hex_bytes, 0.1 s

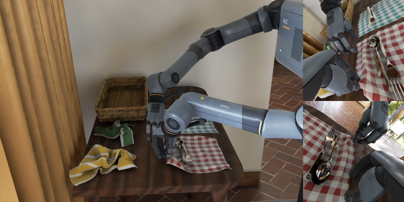R 6 614 1051, -1 100 0, -16 0 -99, 32, tips 15 22 123, 26 71 125, 6 69 125, -15 70 121. L 31 595 904, 0 100 0, 45 0 -90, 0, tips 15 -40 124, 24 -52 126, 6 -48 125, -13 -48 121. Base. Camera 648, -2 40 92, 100 4 0

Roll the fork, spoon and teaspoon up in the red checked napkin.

8028018258017FF7F9AEB8008008007FB7F17FF800800800800800800800800800800800800FFF800800800800800800800800800800800800800800800
